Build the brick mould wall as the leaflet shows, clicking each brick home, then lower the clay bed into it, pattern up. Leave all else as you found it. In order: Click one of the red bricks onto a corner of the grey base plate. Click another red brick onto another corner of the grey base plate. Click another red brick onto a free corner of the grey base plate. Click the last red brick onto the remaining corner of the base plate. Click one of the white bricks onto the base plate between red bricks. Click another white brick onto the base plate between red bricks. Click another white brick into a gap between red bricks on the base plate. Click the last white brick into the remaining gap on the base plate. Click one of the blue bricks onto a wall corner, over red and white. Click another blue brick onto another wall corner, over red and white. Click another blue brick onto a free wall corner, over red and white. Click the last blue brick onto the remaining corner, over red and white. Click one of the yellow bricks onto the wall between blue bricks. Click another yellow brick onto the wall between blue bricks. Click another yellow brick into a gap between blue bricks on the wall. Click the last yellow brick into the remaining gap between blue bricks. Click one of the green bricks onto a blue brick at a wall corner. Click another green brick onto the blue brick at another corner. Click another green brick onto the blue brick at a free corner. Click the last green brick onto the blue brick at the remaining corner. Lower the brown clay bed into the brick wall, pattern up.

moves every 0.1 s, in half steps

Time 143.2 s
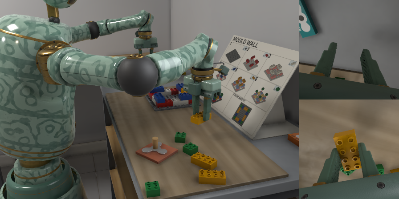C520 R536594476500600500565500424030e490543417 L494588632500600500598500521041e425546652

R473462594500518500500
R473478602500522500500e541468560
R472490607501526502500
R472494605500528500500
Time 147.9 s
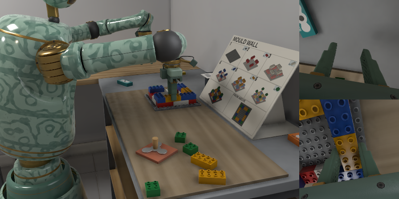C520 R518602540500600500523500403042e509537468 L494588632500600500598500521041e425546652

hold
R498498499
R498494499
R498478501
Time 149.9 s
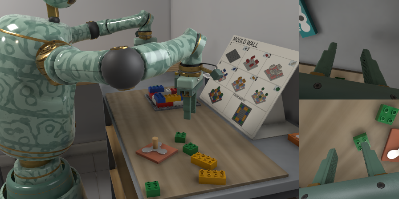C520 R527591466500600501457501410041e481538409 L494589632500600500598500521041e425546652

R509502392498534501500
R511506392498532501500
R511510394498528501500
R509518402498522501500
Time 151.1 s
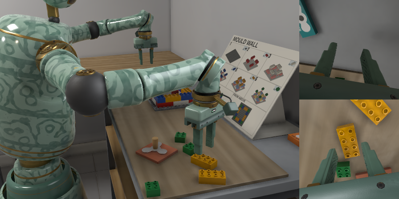C520 R532599431500600500430500429041e466547398 L494589632500600500598500521041e425546652

R501528498
R501534498
R499532498
R498524499
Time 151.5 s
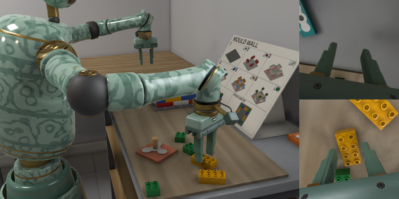C520 R532605430500600500430500429041e466547398 L494589632500600500598500521041e425546652

R498514499
R498506501
R500502500
hold
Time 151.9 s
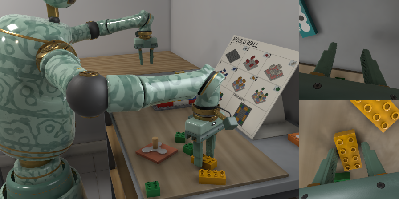C520 R532608430500600500430500429041e466547398 L494589632500600500598500521041e425546652

hold
R498498501500500500460
hold
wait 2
R500496500
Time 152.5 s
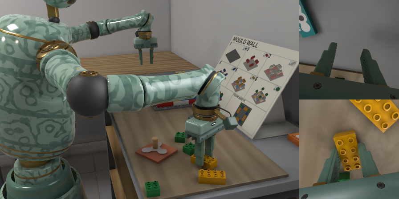C520 R532608430500600500430500429030e466547398 L494589632500600500598500521041e425546652

R499480502
R498460509500498500500
R498440525500496500500
R496432547500492500500
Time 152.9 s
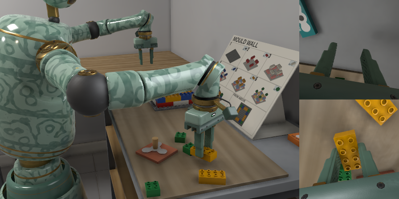C520 R532600433500600500431500428030e467547399 L494588632500600500598500521041e425546652

R494440572500490500500
R493456589501488502500e542472524
R494470601501486502500e547468529
R493482605500484500500e552468534
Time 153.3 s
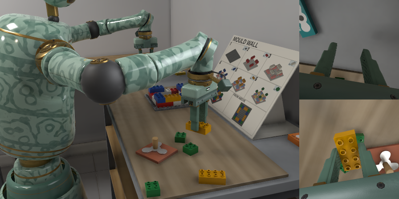C520 R530590450500600500437500422030e474541404 L494588632500600500598500521041e425545652

R491494606500482500500e552472540
R491496608502480499500
R491496608502476499500
R491498606502474499500
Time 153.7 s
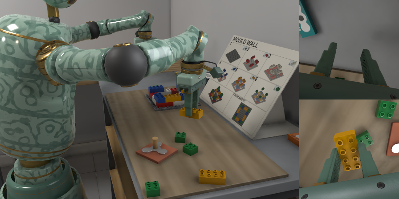C520 R528589473500600499450499414030e486535414 L494588632500600500598500521041e425546652

R491500608502470499500
R491500608502468499500
R491498608502466499500
R491498608502466499500
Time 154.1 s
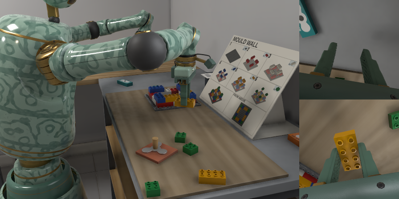C520 R526589496500600499471499404030e497531429 L494589632500600500598500521041e425546652

R493498607502466499500
R493500607502468499500
R493500607502470499500
R491500608502472499500
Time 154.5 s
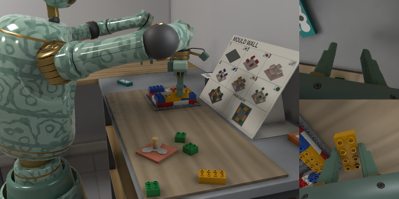C520 R524589519500600499494499400030e505530448 L494589632500600500598500521041e425546652

R493498607502474499500
R493498607502478499500
R493498607502480499500
R491500608502482499500
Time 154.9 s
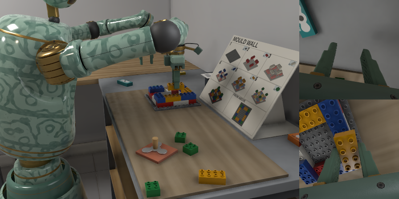C520 R521589541499600499511500401030e508530470 L494589632500600500598500521041e425546652

R493502607501484498500
R495504605501488498500
R493508597502490499500
R493512585502492499500
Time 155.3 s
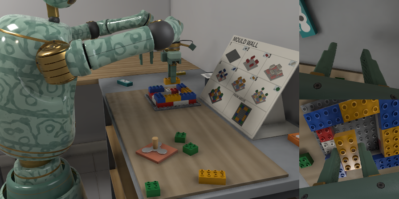C520 R519591563499600499521499402030e505533492 L494589632500600500598500521041e425546652

R498518563
R500522537501498498500
R500514516
hold
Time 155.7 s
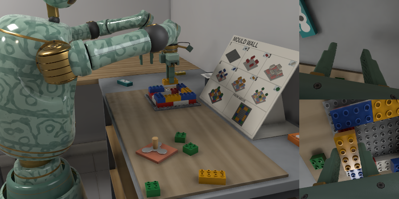C520 R518595573500600500523500403030e502536502 L494589632500600500598500521041e425546652

hold
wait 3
R501498498
hold
hold
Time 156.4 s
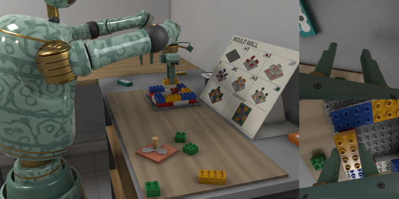C520 R519594573500600500523500403030e502536502 L494589632500600500598500521041e425546652

hold
R498506499498498509500
R497512497498498515500
R498514499499500511500
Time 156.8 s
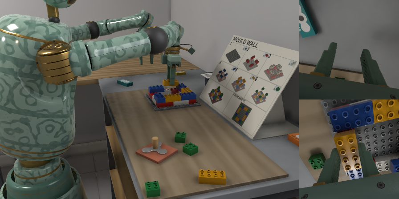C520 R518596573493600499524500403030e501538503 L494589632500600500598500521041e425546652

R500508500
R502502499
R504502499499500496500
R502506499500500492500
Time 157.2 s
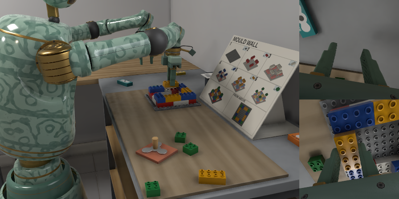C520 R519597573494600498523500403030e501539504 L494588632500600500598500521041e425546652

R500510500503500487500
R500514500
R498514501
R498512501
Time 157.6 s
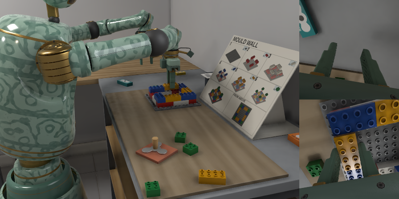C520 R519600573499600500523500403030e502540502 L494589632500600500598500521041e425546652

hold
R499502498
R501502496
hold
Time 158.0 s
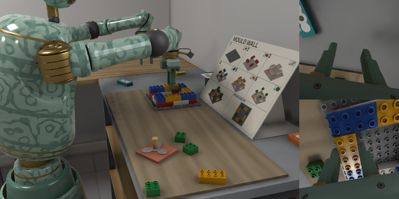C520 R519601573499600500523500403030e502540502 L494589632500600500598500521041e425546652

R499504498
R499508498
R499514498499498498500
R499522498
R499530498
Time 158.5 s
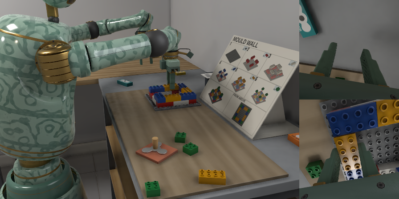C520 R519601573500600501523501403030e502541502 L493588632500600500598500521041e425546652

hold
hold
R499514498
R499506498
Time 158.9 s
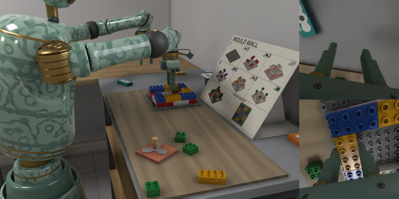C520 R519602573500600501523501403030e502541502 L493589632500600500598500521041e425546652

R499504498
hold
hold
hold
R499504498498500501511
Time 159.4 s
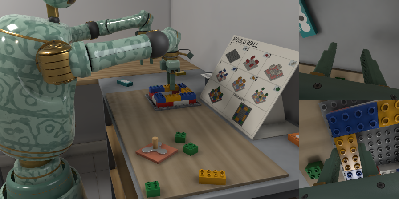C520 R519602573500600501523500403030e502541502 L494588632500600500598500521041e425546652

hold
hold
hold
R498494499
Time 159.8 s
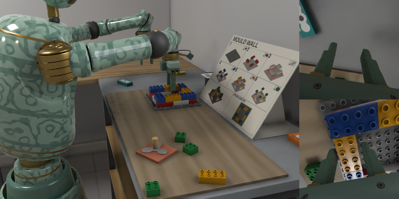C520 R519602573500600500523500403041e502541502 L494589632500600500598500521041e425546652

R499478498
R500460494
R501452465
R502456431
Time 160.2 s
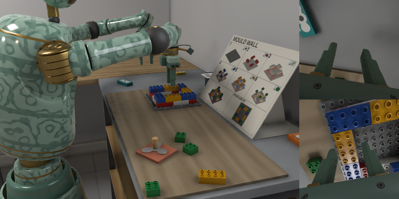C520 R519596570500600500523500403041e503537499 L494589632500600500598500521041e425546652

R506470405501502502500
R507482393
R508492388501504502500
R506496389498506501500
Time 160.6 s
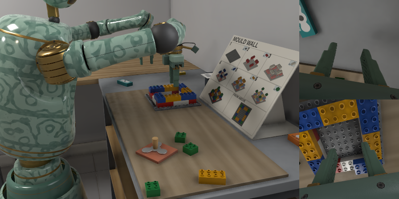C520 R521591549500600501522501402041e508533476 L494589632500600500598500521041e425546652

R505500387498506501500
R505500387498506501500
R507500386499508502500
R507500386499508502500
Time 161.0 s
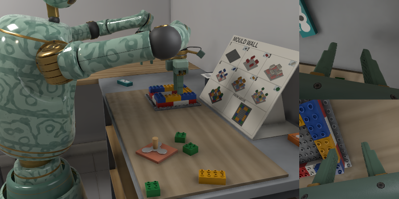C520 R523591525500600500517500401041e507532454 L494589632500600500598500521041e425546652

R505500387498508501500
R505500387498510501500
R506500389500512500500
R506500389501512502500
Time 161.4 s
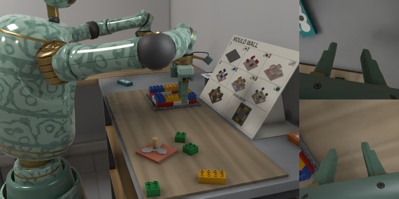C520 R525591502500600500510500400041e500534433 L494589632500600500598500521041e425546652

R507500384498512501500
R507500386498514501500
R506502389498512501500
R506502389498512501500
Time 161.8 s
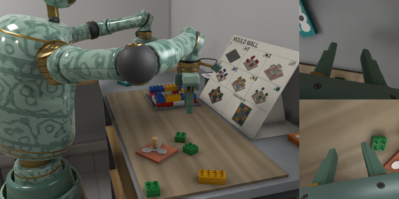C520 R528591478500600500501500400041e489538416 L494589632500600500598500521041e425546652

R507500386498512501500
R507498386500510500500
R506500389500508500500
R506500389498508501500
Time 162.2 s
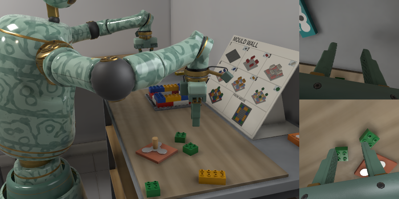C520 R530591455500600501493501400041e476542405 L494589632500600500598500521041e425546652

R508500388498508501500
R508502390498508501500
R506506391498506501500
R506508391500504500500
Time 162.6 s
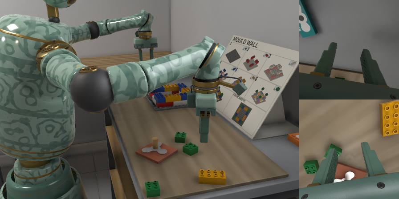C520 R532592431500600500488500401041e467546399 L494589632500600500598500521041e425546652

R506516399499504498500
R506524414498504499500
R503528441
R501528467
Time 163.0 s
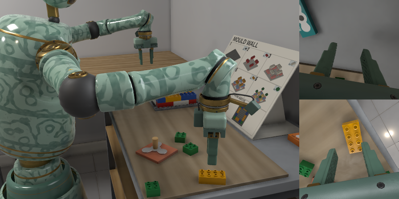C520 R534596413500600500486500401041e462547397 L494588632500600500598500521041e425546652

R501518487
R499508496
hold
hold
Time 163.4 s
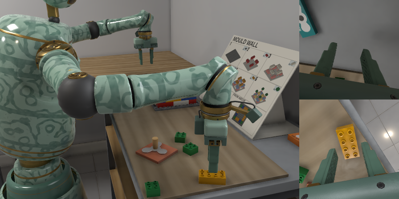C520 R534599412500600500486500401041e462548397 L494589632500600500598500521041e425546652

R500512500
R500528500
R500534500
R500532500
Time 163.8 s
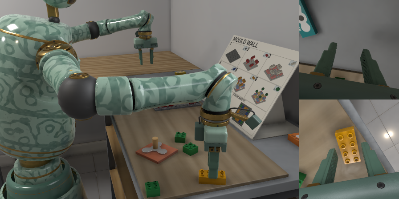C520 R534604412500600500486500401041e462548397 L494589632500600500598500521041e425546652

R500524500
R498514501
R498506501
hold
